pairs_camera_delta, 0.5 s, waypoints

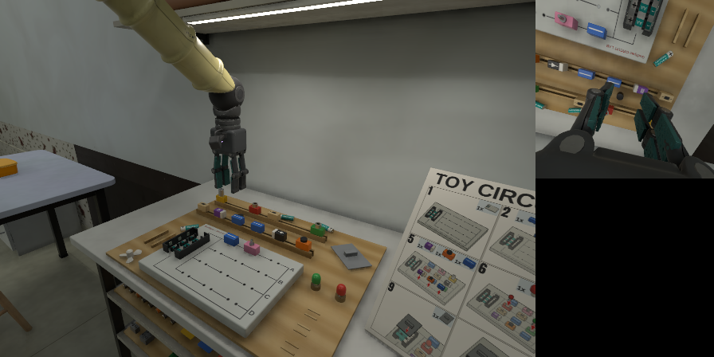R -102 10 756, -1 94 34, -82 -20 54, 46. Camera 1213, 1 -94 -35

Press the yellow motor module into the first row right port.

position x=-49 y=-11 z=+124 rotation rx=+0.5 ry=+0.0 rz=+0.0
